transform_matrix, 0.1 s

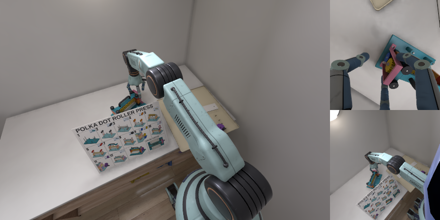R 663 81 95, -5 6 -100, -44 90 7, 68, tips 0 -49 147, 36 17 148, -34 18 148. Base. Head -26 54. Camera 37 178 732, 52 -25 -81, -44 -90 0
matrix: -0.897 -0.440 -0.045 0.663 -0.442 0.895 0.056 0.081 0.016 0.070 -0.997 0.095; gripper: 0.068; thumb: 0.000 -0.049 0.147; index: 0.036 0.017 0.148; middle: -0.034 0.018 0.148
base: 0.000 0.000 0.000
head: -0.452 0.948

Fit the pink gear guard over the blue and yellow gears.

matrix: -0.897 -0.439 -0.046 0.663 -0.441 0.896 0.056 0.082 0.017 0.071 -0.997 0.087; gripper: 0.065; index: 0.031 0.020 0.148; middle: -0.030 0.020 0.147
